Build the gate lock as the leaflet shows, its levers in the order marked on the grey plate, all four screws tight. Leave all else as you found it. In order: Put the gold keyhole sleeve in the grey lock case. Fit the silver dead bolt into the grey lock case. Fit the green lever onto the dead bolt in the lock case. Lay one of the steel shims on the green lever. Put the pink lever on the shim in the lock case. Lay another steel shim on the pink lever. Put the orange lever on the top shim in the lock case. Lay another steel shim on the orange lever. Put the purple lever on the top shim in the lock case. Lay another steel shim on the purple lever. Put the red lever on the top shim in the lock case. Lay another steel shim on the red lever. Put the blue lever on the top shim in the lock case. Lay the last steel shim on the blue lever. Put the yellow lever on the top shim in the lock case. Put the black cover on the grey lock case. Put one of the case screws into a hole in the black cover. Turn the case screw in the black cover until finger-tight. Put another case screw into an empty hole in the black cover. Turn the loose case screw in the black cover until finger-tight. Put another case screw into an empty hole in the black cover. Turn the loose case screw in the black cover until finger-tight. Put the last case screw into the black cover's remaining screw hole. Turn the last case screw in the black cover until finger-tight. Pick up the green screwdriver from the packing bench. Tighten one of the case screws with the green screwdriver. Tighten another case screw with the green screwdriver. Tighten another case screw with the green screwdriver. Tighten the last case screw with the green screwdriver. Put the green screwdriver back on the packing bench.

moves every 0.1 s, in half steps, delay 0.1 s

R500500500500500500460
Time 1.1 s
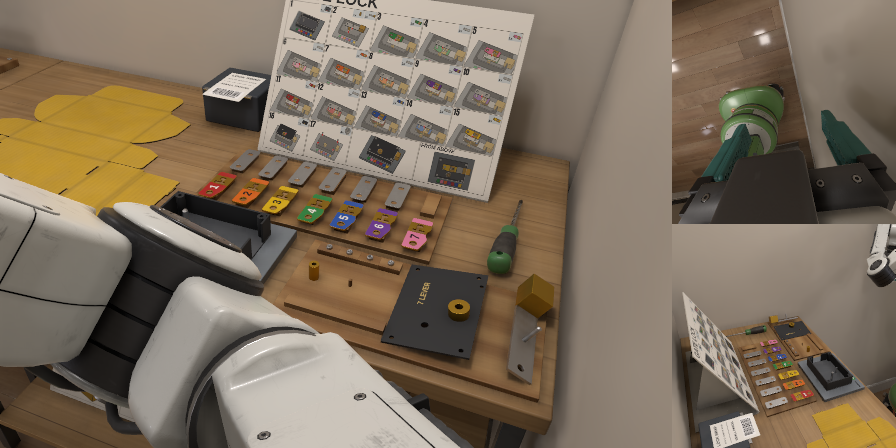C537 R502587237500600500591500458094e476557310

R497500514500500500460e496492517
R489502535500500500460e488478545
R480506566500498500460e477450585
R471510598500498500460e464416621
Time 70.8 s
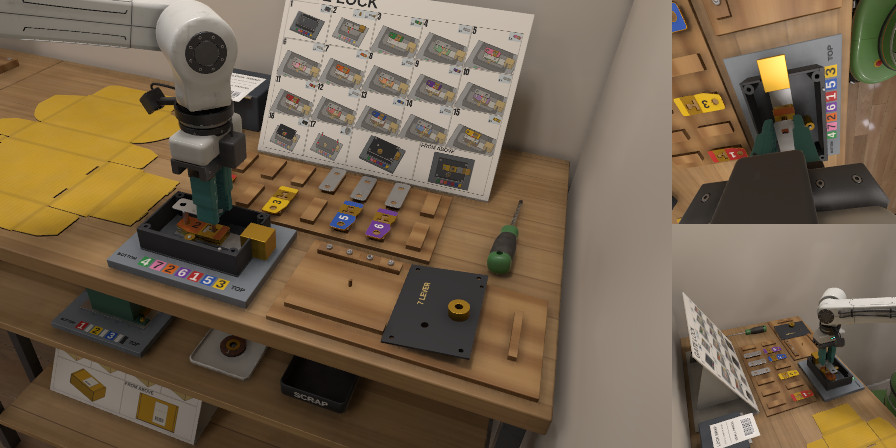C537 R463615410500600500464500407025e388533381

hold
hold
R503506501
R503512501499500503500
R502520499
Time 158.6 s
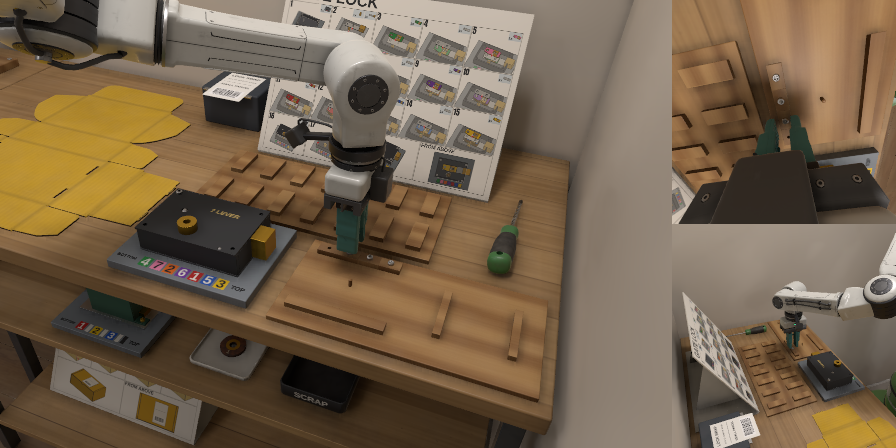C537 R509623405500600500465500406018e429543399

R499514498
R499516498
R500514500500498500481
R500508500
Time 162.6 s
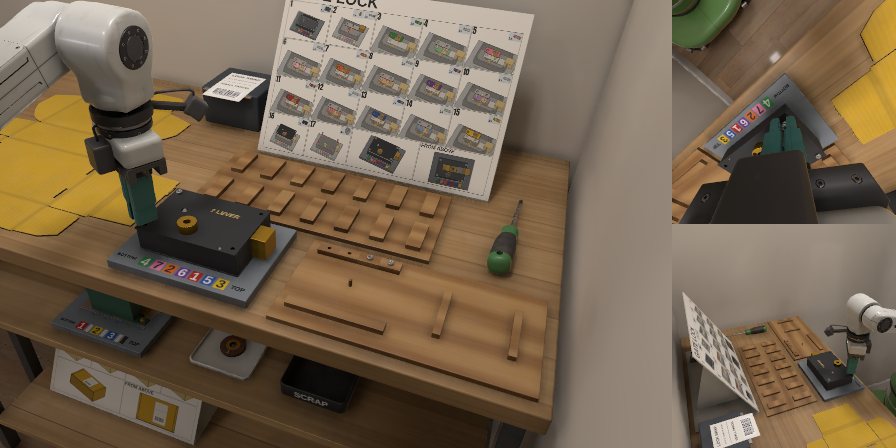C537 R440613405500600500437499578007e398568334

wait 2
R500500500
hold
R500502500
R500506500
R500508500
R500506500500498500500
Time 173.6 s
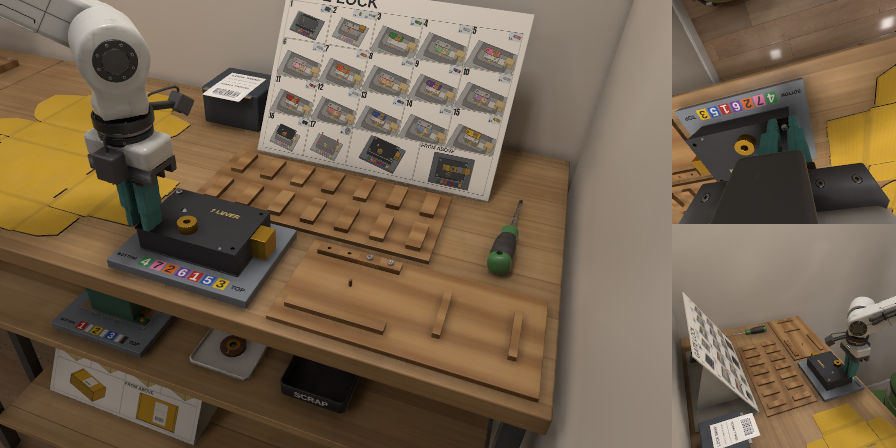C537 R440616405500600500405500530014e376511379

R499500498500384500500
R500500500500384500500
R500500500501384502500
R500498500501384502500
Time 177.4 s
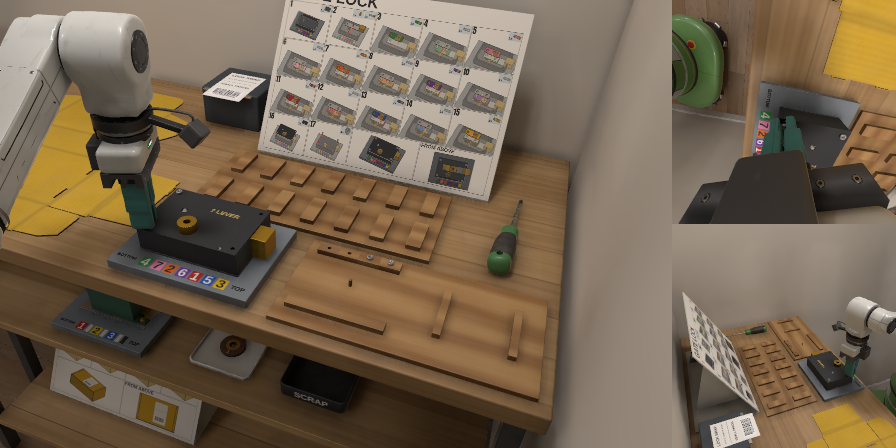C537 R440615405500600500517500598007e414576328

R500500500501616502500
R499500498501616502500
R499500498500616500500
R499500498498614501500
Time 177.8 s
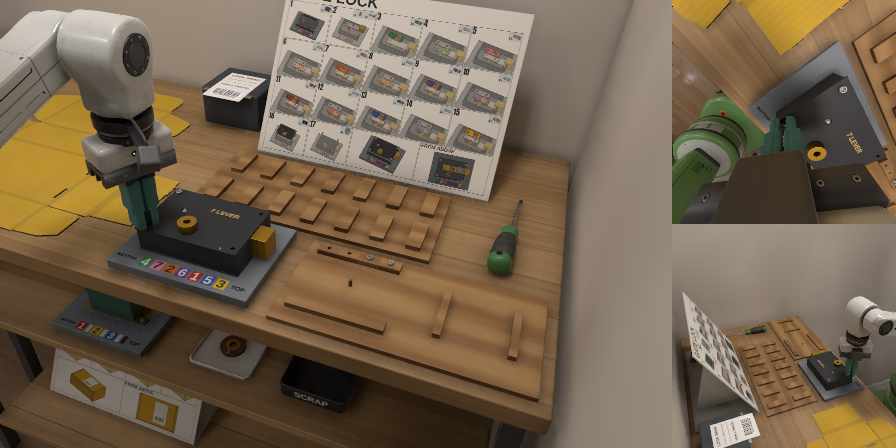C537 R440615405500600501585499552007e396566335

R499500498498614501500
R499500498501616502500
R499500498501616502500
R499500498498616501500e458442547
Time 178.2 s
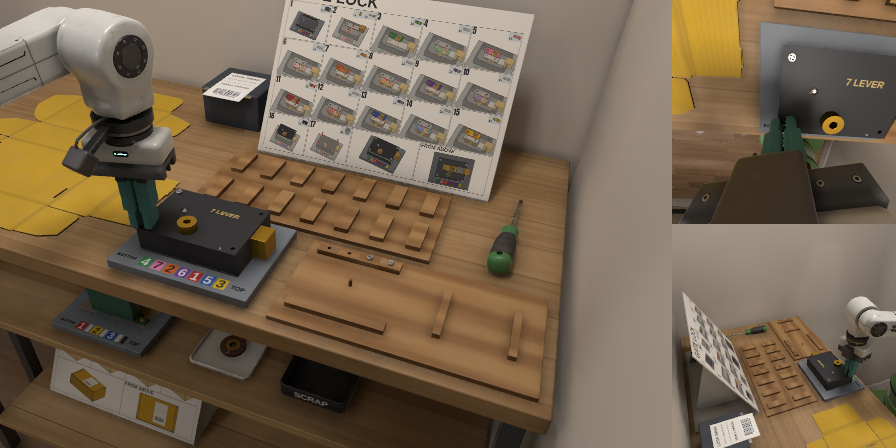C537 R440615405500600500598500481007e386557342

R499500498498614501500
R499500498501614502500
R499500498501616502500
R499500498500616500500
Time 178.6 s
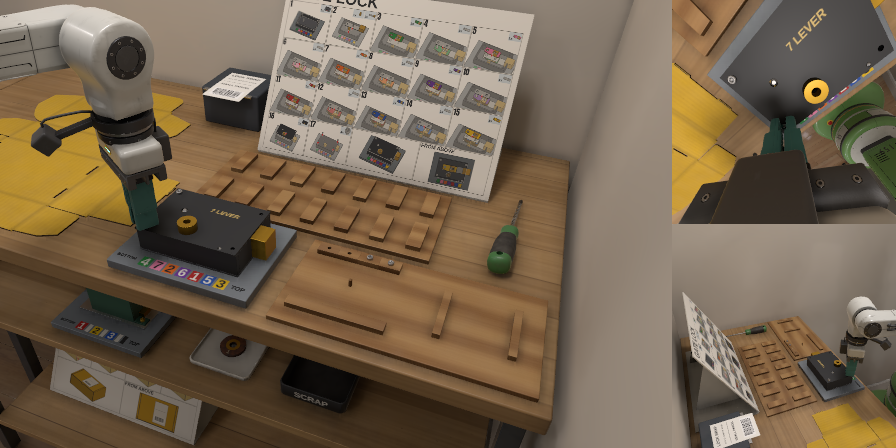C537 R440616405500600500542500409007e376541354

R499500498500616500500
R499500498501616502500
R499498498499616503500
R499498498499616503500
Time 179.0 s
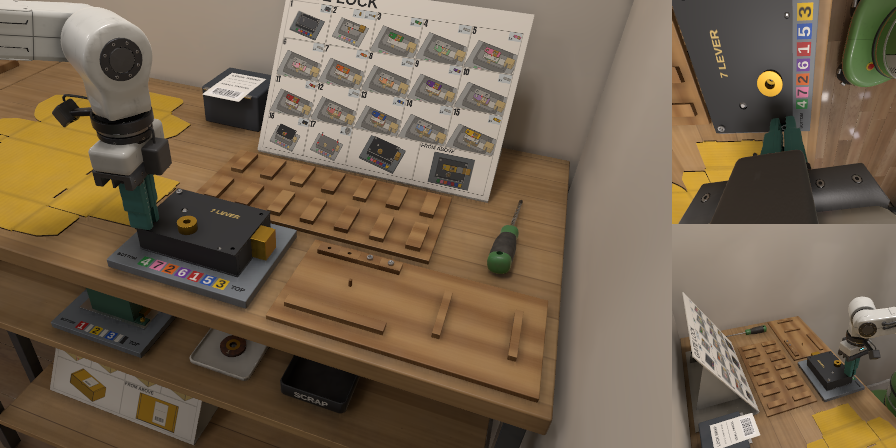C537 R440616405500600500469501405007e374531362

R500498500500616500500
R500498500500616500500
R500498500500616500500
R500498500500614500510
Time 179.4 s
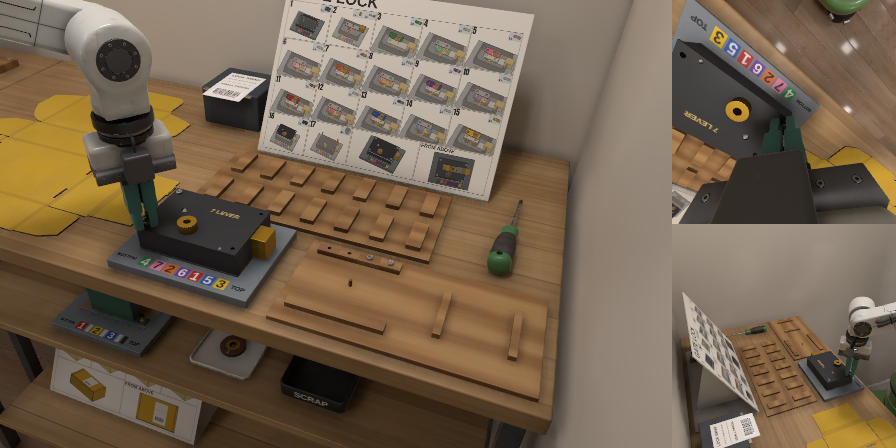C537 R440616405500600500404500471007e375515375

R500498500500614500506
R500498500501600502500
R500498500501522502500
R500498500500438500500
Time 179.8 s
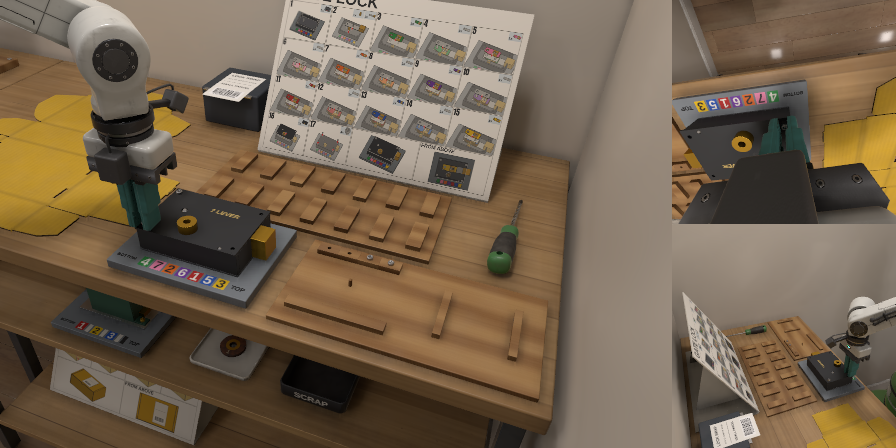C537 R440615405500600500409500541017e378508382

R499500498500394500500
R499500498500384500500
R500500500500382500500e487560449
R500500500500384500500
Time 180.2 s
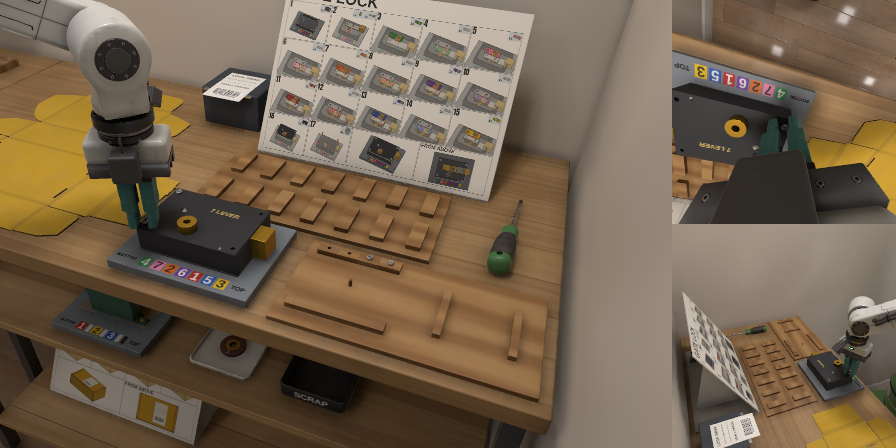C537 R440615405500600500402500479013e375515375

R500500500501384502500
R500500500501384502500
R500500500500384500500
R500500500500384500500
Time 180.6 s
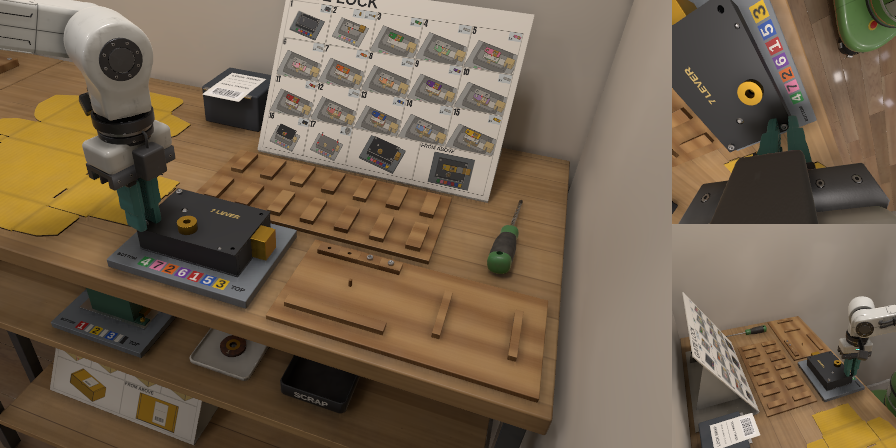C537 R440616405500600500461500408013e374531362

R500500500500384500500
R502500499500386500500
R500500500501386502500
R500500500501384502500
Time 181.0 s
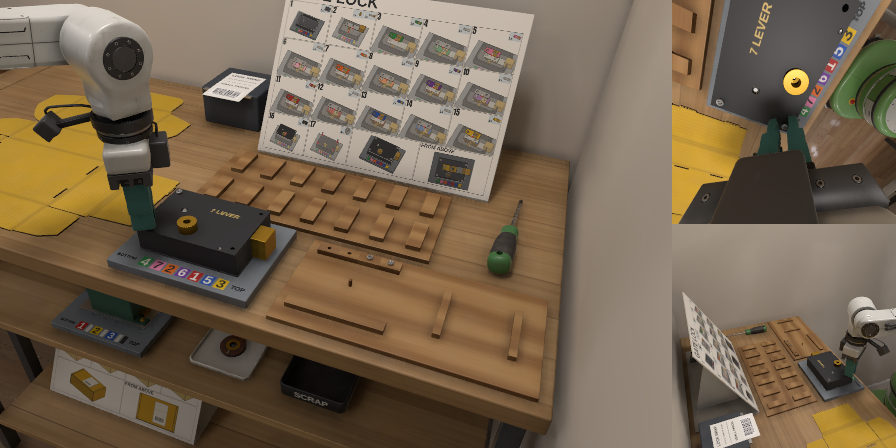C537 R440616405500600500534500406013e376541354

R500500500500384500500
R500498500500384500500
R500498500500384500500e551566452
R502500499500384500500
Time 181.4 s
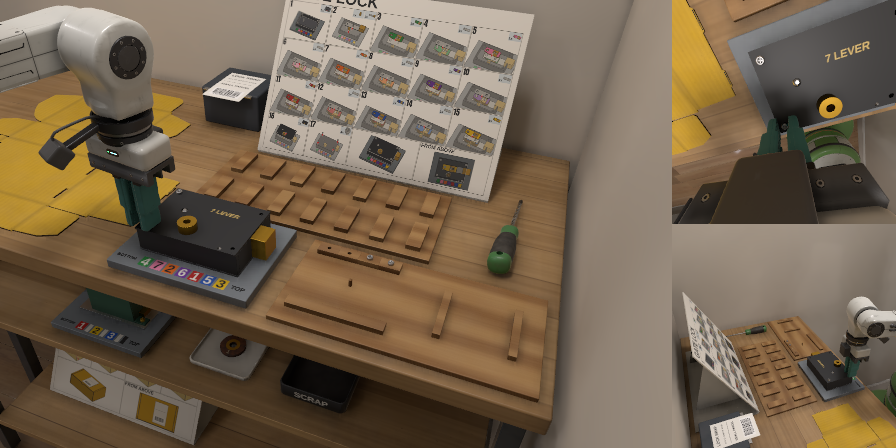C537 R440615405500600500596500473013e386557342

R502500499500386500500
R500500500500386500500
R500500500500384500500
R500500500498384501500
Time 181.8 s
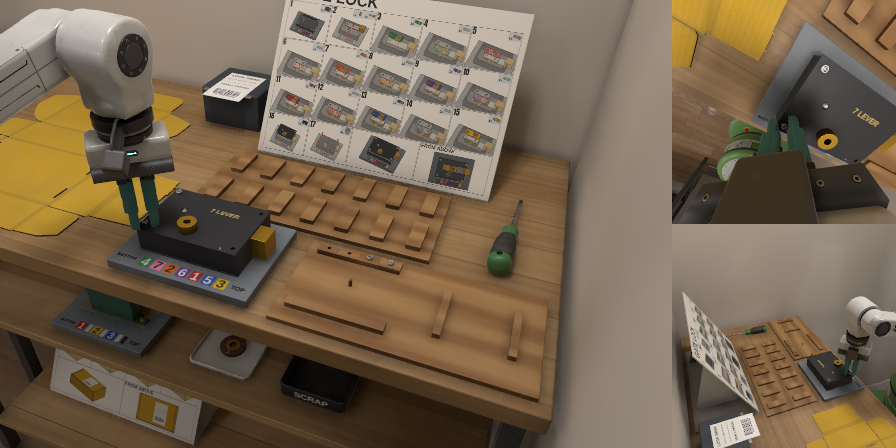C537 R440615405501600500584499554013e400570333

R500500500498386501500
R500500500501386502500
R502500499501384502500
R502498499500384500487
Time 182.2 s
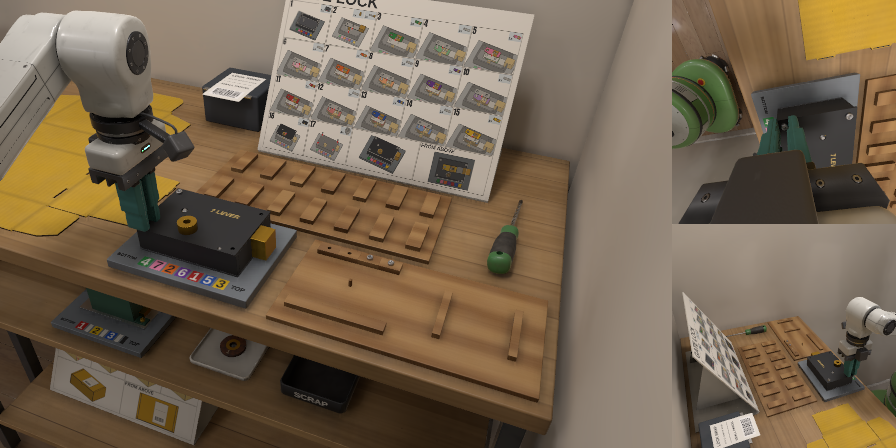C537 R440616405500600500515500599013e417578327

R500498500500386500500
R500500500500394500500e560516494
R500500500500432500500
R500500500500474500500
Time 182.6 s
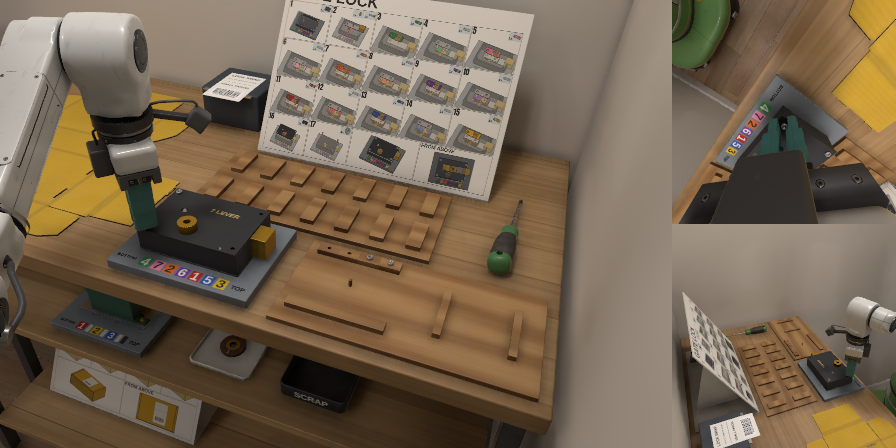C537 R440615405500600500446500584009e428581326

hold
hold
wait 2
R500500500500548500500
R500500500500594500500
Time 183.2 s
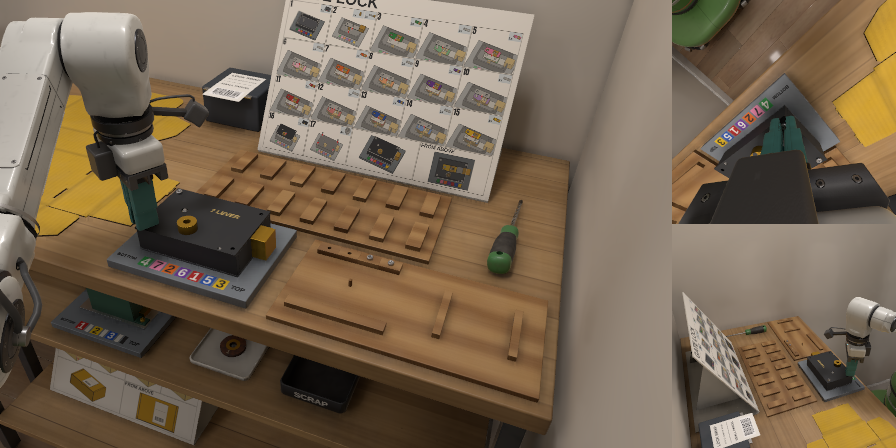C537 R440615405500600500437500577007e429582326

R500500500500614500500e441484508
R500500500500616500500
R499500498501616502500
R499500498501614502500
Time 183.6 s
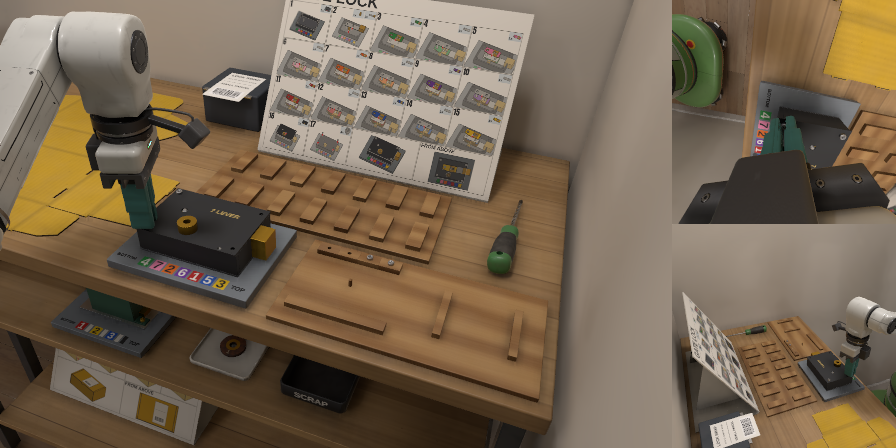C537 R440615405500600500517500598007e413576328

R499500498498614501500
R500500500498616501500e426454532
R500500500498616501500
R500500500500616500500
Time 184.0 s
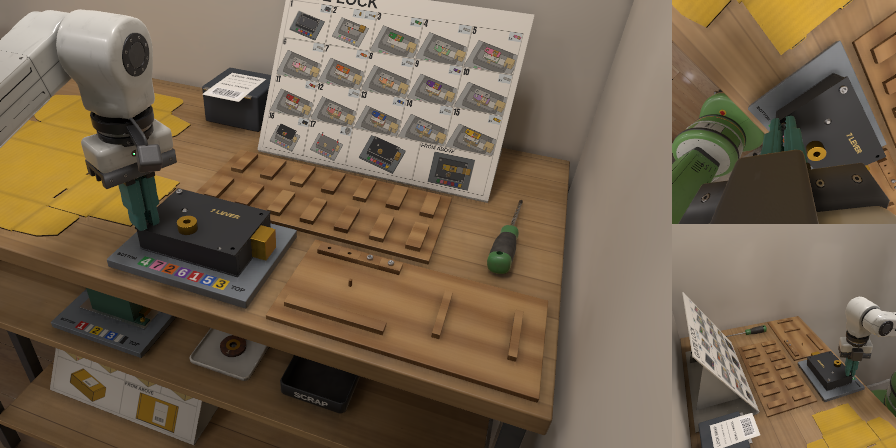C537 R440615405500600500579500561007e400569333

R499500498500616500500
R499500498501614502500
R499500498501614502500
R499500498500616500500
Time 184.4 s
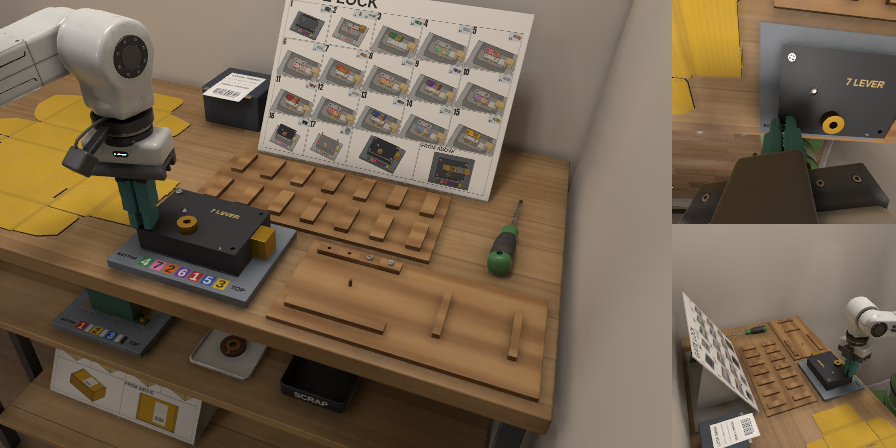C537 R440616405500600500598500481007e386557342

R499500498500616500500
R499498498501616502500
R499498498499616503500
R499498498499616503500
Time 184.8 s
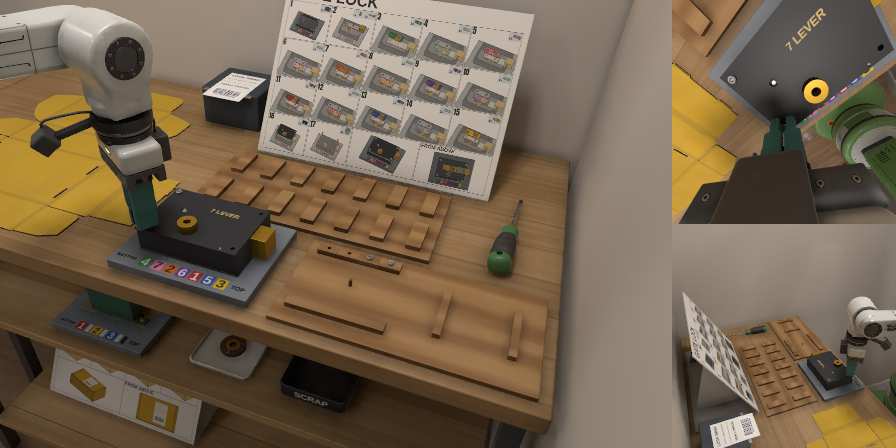C537 R440616405500600501541500409007e376540355

R500498500500614500500
R500498500500614500500
R499498498500616500500
R499498498501616502500
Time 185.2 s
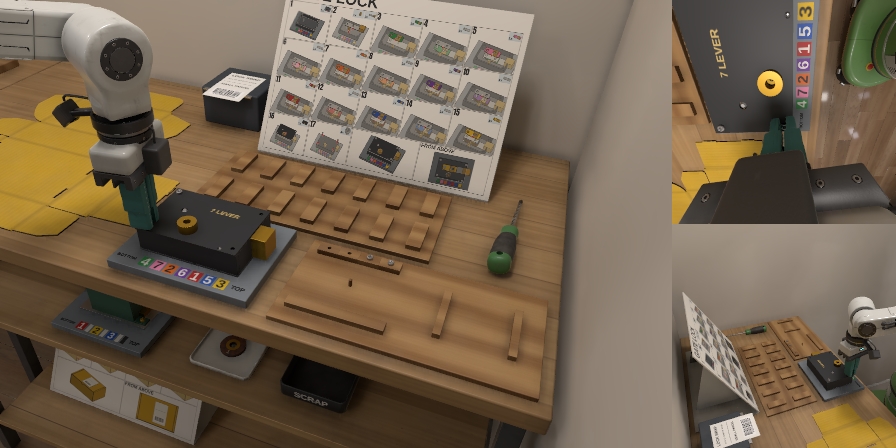C537 R440616405500600500469500405007e374530363

R499498498501616502500e502446546
R500498500498616501500
R500498500498616501500
R500498500500616500510
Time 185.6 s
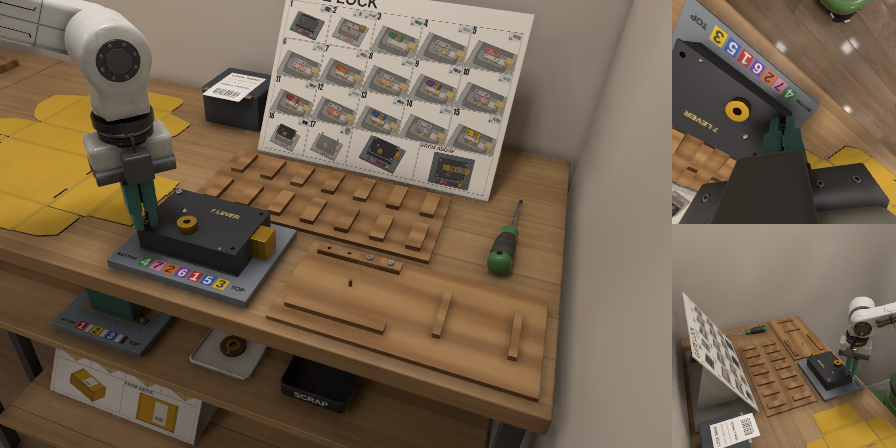C537 R440616405500600500405500470007e375516375

R500498500500616500506
R500498500500608500500
R500498500500568500500
R499498498500526500500
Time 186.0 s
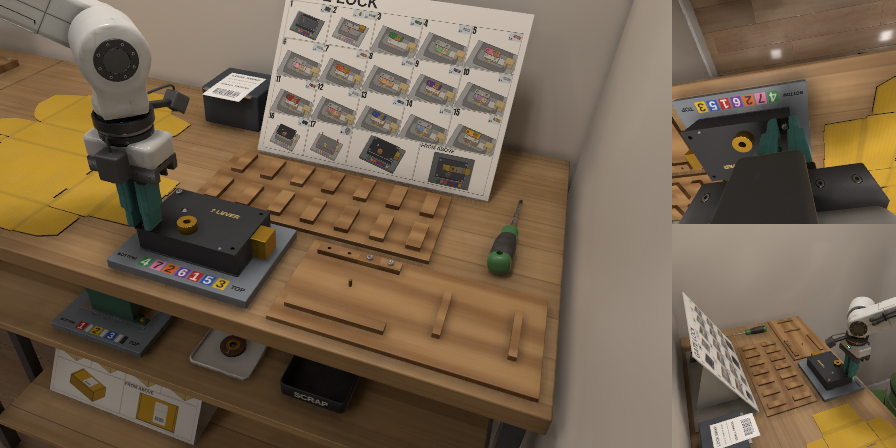C537 R440615405500600500412500547017e378507383

R499500498
hold
hold
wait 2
R506480499500496500500e490504487
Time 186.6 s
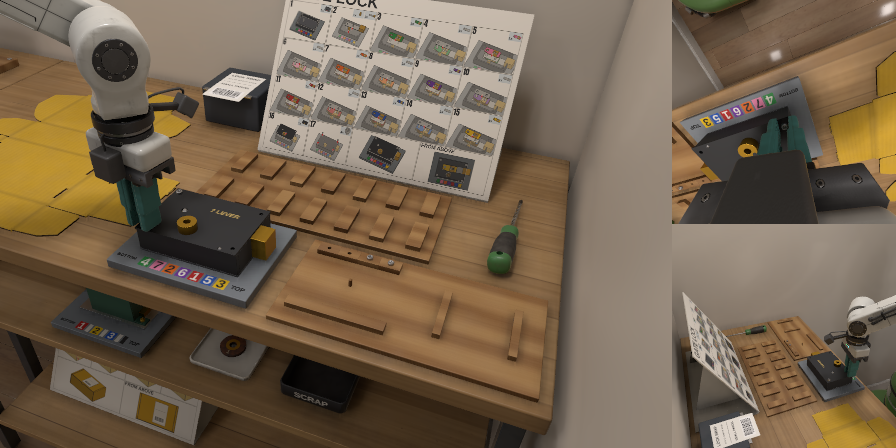C537 R440616405500600500414500551013e378507383

R518462498500488500506e487514480
R555468497500464500500e510534501
R592484497500440500500e541556529
R616496497501426502500e560574540
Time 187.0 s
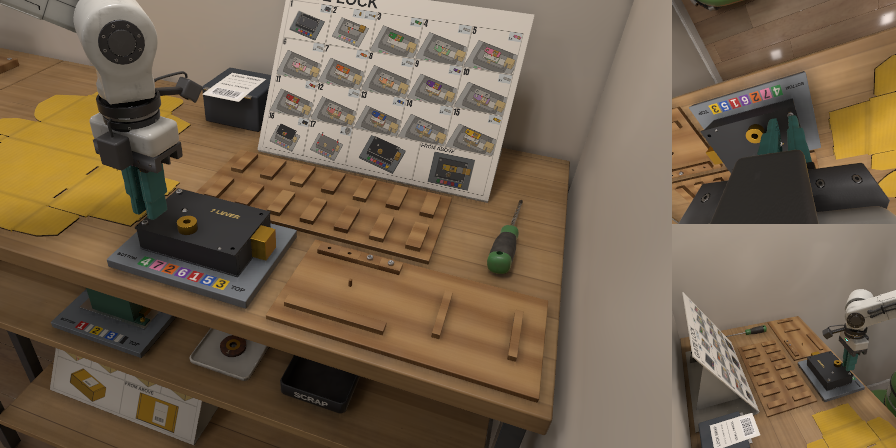C537 R448610405500600500406500535014e380513384

R621498494501420502500
R622500493500420500500
R622500495502420499500
R622500495502418499500
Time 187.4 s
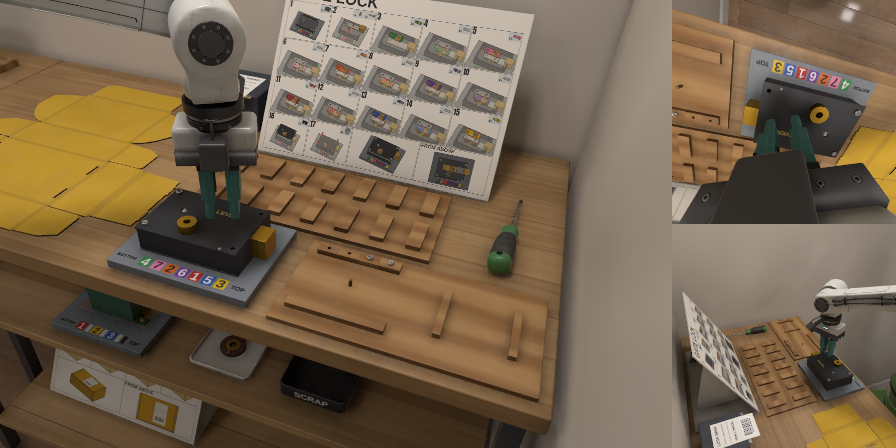C537 R473610404500600500402500478019e397530391

R623500494500418500500
R623500494500418500500
R621502494501420502500
R612508494502426499500
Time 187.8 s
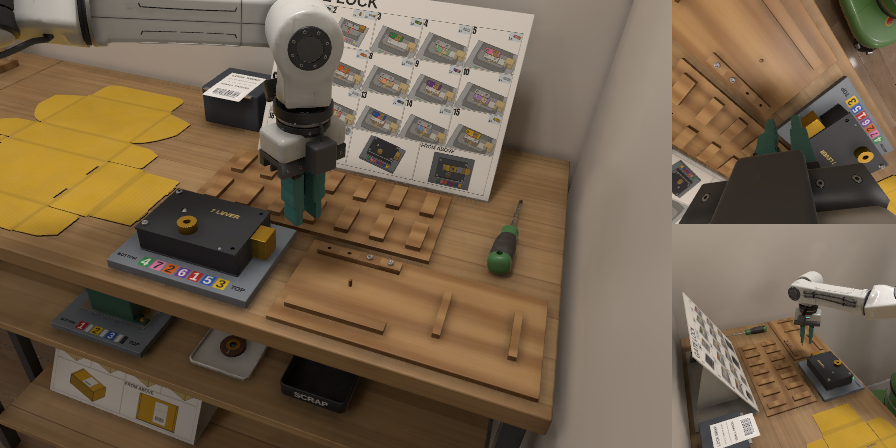C537 R499610403500600500432499427019e421545395

R596518495502438499500
R560538498502460499500
R526554500502482499500
R506552501
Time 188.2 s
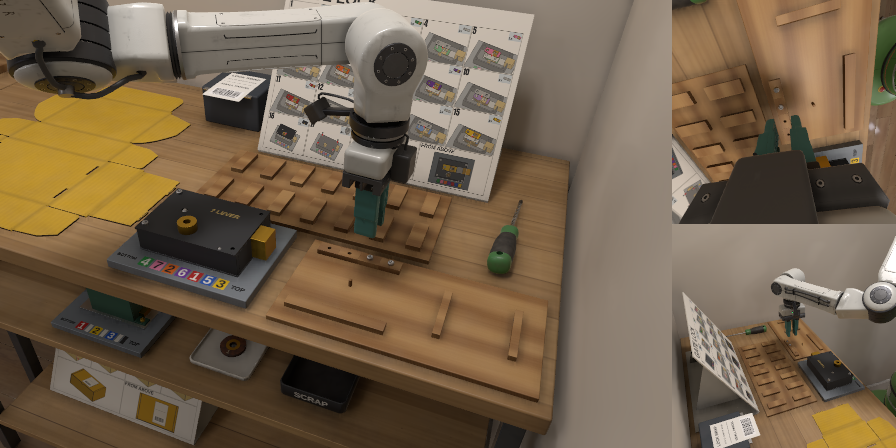C537 R516614402499600500462500407019e433551394

R500538500
R498520501500500500500
R498506501
hold
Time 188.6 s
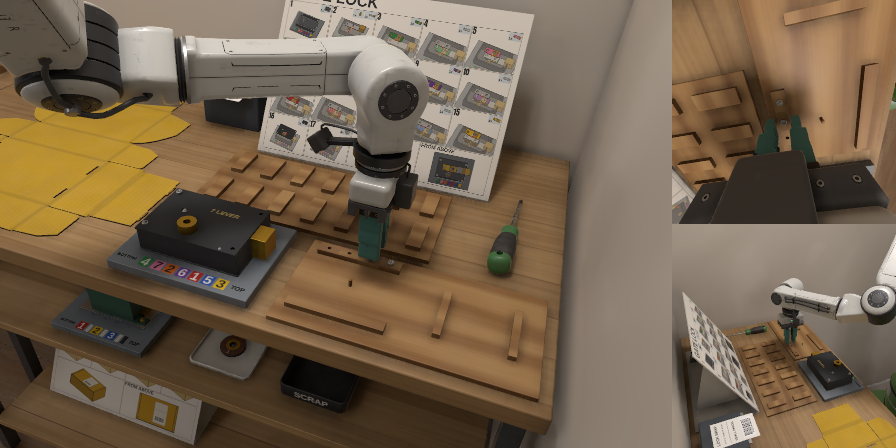C537 R516623402500600500465500406019e435554392

hold
R500506500
R498512501
R498516501
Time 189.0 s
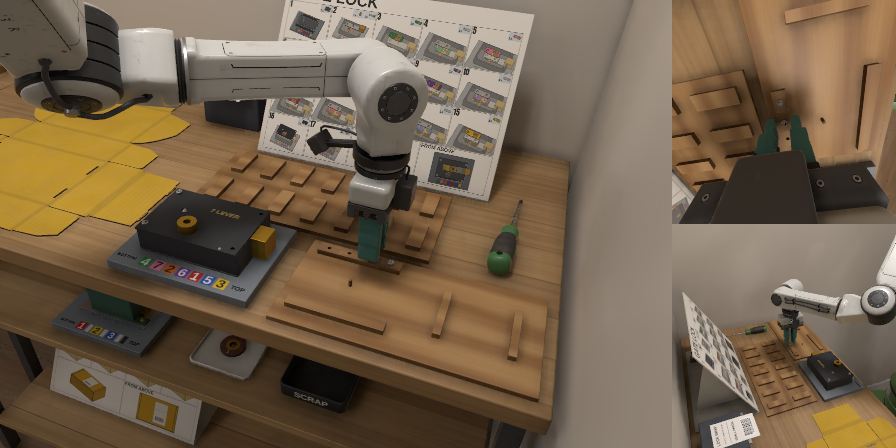C537 R516624402500600500465500406019e435554391

R500514500500500500481
hold
R500502500
hold
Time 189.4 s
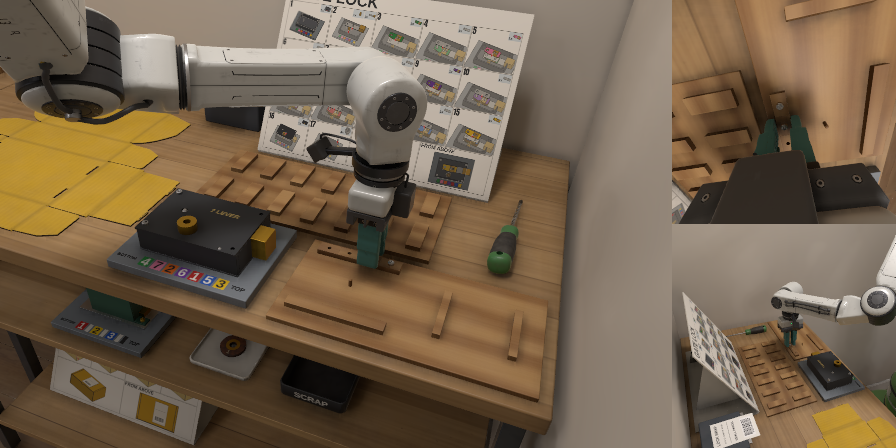C537 R516626402500600500465500406019e435555391

hold
hold
hold
hold
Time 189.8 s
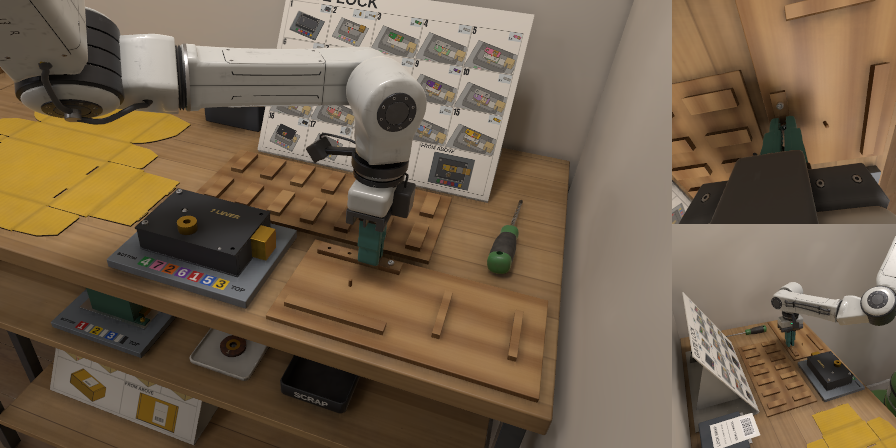C537 R516626403500600500465500406007e435555391

R499496498
R499478498
R500454500500498500500
R497428499500490500500
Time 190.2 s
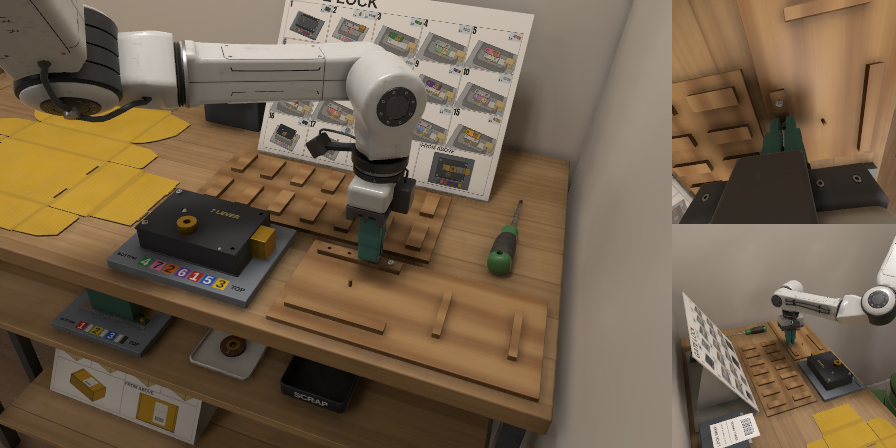C537 R516621402500600500465500406007e434554392

R490418499500478500500e483480515
R476442496500448500500e475500494
R465478493500418500500
R459496490500400500500
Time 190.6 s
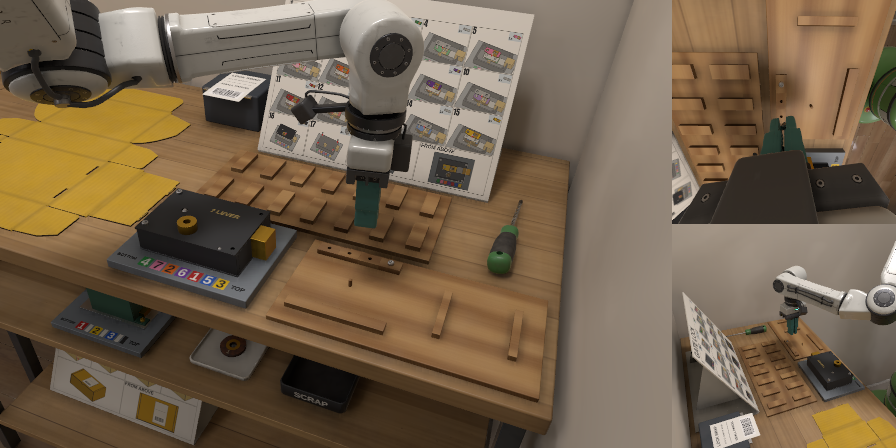C537 R512610402500600500500500400007e429554390

R456500490500396500500
R454500491500394500500
R455500492498394501500e471528450
R457500491498394501500e465504474
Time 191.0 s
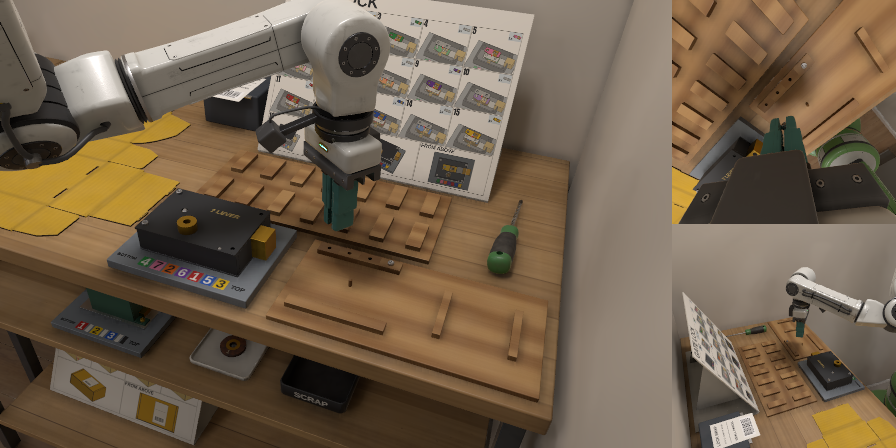C537 R502610400501600500570500429007e423564376

R455500492498396501500e459494487
R454500491500396500500e457492487
R454500491500394500500e457492484
R456500490500394500500e462496476
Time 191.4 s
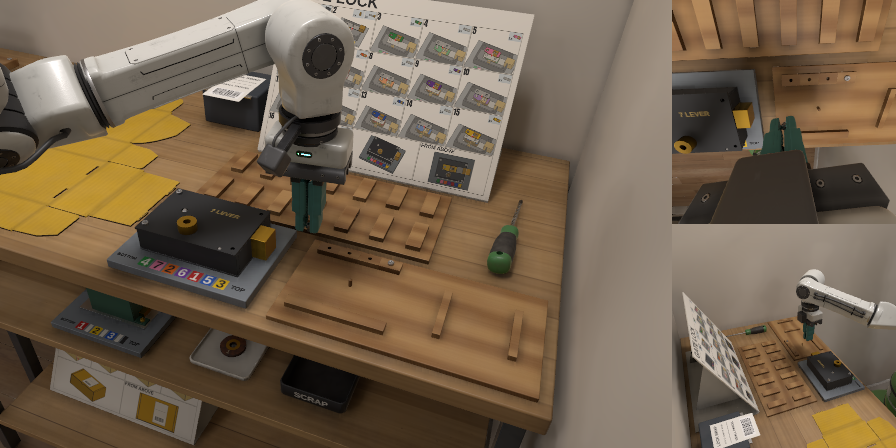C537 R494610398500600501599500488007e416563374

R457500491498394501500e467502469
R457498491498394501500e469504465
R457500491500394500500e467500466
R455500492500394500500e465498465
